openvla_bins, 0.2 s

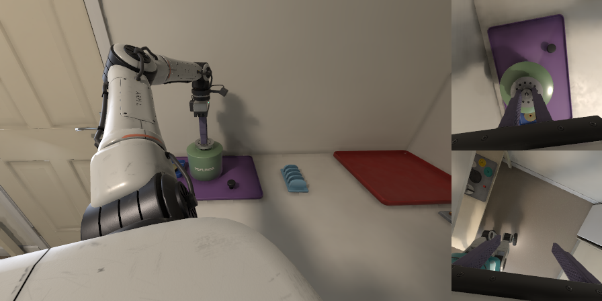R 385 261 -223, 0 86 50, 29 48 -83, 128. L -90 -48 761, 0 86 50, 1 50 -86, 25. Base. Head 73 30. Camera 514, 0 -86 -50

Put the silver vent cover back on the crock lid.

128 128 128 128 128 128 255 128 131 130 128 128 128 76 128 128 128 128 128
